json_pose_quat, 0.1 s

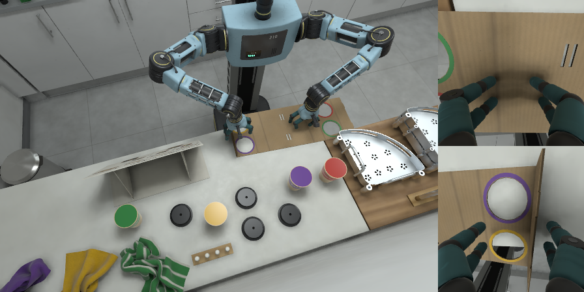R 421 -159 48, -1 18 -98, 3 -98 -18, 92, tips 18 -46 131, 19 62 132, -19 62 131, -19 -48 131. L 410 151 14, 1 0 -100, 4 -100 0, 49, tips 18 35 128, 19 -30 128, -19 -29 128, -19 54 130. Base. Camera 945 -323 1087, -41 5 -91, 16 99 -2
{"right": {"position": [0.421, -0.159, 0.048], "rotation": [0.090, -0.996, -0.016, 0.003], "gripper": 0.092, "thumb": [0.018, -0.046, 0.131], "index": [0.019, 0.062, 0.132], "middle": [-0.019, 0.062, 0.131], "ring": [-0.019, -0.048, 0.131]}, "left": {"position": [0.410, 0.151, 0.014], "rotation": [0.001, 1.000, 0.018, 0.003], "gripper": 0.049, "thumb": [0.018, 0.035, 0.128], "index": [0.019, -0.030, 0.128], "middle": [-0.019, -0.029, 0.128], "ring": [-0.019, 0.054, 0.130]}, "base": [0.000, 0.000, 0.000]}

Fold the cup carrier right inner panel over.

{"right": {"position": [0.423, -0.169, 0.032], "rotation": [0.067, -0.998, -0.015, 0.005], "gripper": 0.070, "thumb": [0.018, -0.042, 0.131], "index": [0.019, 0.049, 0.132], "middle": [-0.019, 0.048, 0.132], "ring": [-0.019, -0.040, 0.131]}, "left": {"position": [0.409, 0.154, 0.002], "rotation": [-0.013, 1.000, 0.017, 0.001], "gripper": 0.054, "thumb": [0.018, 0.036, 0.129], "index": [0.019, -0.034, 0.129], "middle": [-0.019, -0.033, 0.129], "ring": [-0.019, 0.041, 0.132]}}
